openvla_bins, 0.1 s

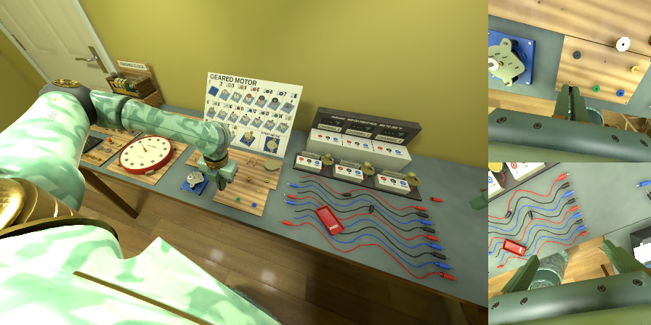R 526 104 307, 0 67 74, 87 37 -33, 110. L -78 77 560, 0 67 75, 94 25 -23, 5. Base. Camera 531, 0 -67 -74

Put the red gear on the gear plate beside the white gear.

128 128 128 128 128 128 255 112 119 133 128 128 128 1 128 128 128
